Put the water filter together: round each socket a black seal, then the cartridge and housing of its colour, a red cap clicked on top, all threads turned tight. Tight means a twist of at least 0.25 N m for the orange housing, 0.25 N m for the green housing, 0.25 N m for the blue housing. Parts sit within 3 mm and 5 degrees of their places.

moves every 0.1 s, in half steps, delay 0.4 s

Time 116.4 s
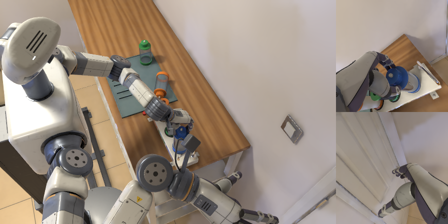C554 R545650300582548532542488410096t515488623i521606624m504606625r487607622l472604602e447664249 L516770418500600500408500461046t515484624i524423626m506423625r490460566l478461560e446734477

Lt502485497i499508499m500506499r500500499l500500499
Lt504466489i498516496m500514495r500500497l500500497
Lt506454479i498523492m499520491
L500500500500502500500t505455480r500500497l501500497
L502500501500526500500t505454479i497525492m499522491r500500497
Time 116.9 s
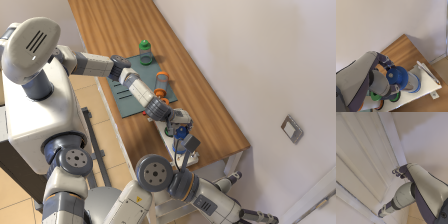C554 R545650300582548532542488410096t515488623i521606624m504606625r487607622l472604602e447664249 L516770418500600500408500461038t515480624i524427626m506428625r490460566l479461560e446734477

L502500501500556500500t505456480l501499498
L502500501500586500500t505458482i497523493m500520492r500500497l500500498e478462566
L500500500500604500500t505461485i498521494m501517494l500500498
L500500500500610500500t504465487i498519495m501516494r500499497l500500498
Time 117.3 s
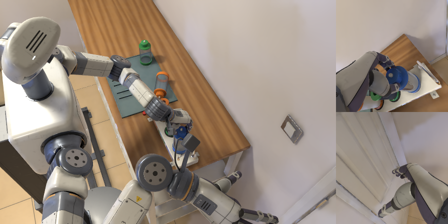C554 R545650300582548532542488410096t515488623i521606624m504606625r487607622l472604602e447664249 L516770418500600500407500463033t515477624i524429625m505429625r490460562l479461556e445733478

L500500500498608499500t504469490i498517496m501514495l500499498
L501500498498604499500t503471491i498516496m500513495r500499498e512432535
L500500500498596499500t503473492i498515496m500513496r500499498l500499499
L500500500500590500500t503473492i498514496m500512496l500499499
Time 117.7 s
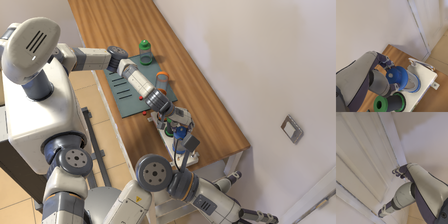C554 R545650300582548532542488410096t515488623i521606624m504606625r487607622l472604602e447664249 L516770418500600501402500520033t514477624i524429625m506429625r490460559l479460553e442725491

L498500499500590500500t503472491i498515496r499499499
L498500499500592500500t503469490i498516496m499514495r499498499
L498500499499598502500t504466488i498518495m499516494
L498500499499608502500t504464487i498519495m500517494
